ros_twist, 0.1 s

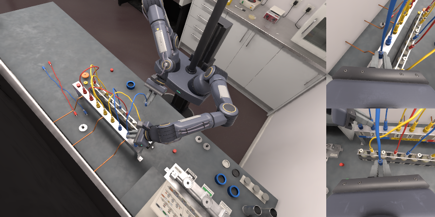R 499 44 205, 66 11 -74, 17 -98 1, 12. L 683 113 178, 32 -64 -70, -90 -44 -1, 11. Base. Camera 903 344 956, -49 -24 -84, -67 72 18

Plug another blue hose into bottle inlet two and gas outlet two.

right_twist: {linear: {x: 0.000, y: 0.000, z: 0.000}, angular: {x: 0.00, y: 0.00, z: 0.00}}
right_gripper: {position: 0.000}
left_twist: {linear: {x: 0.002, y: -0.001, z: -0.046}, angular: {x: 0.00, y: 0.00, z: 0.00}}
left_gripper: {position: 0.000}
cmd_vel: {linear: {x: 0.000, y: 0.000}, angular: {z: 0.00}}
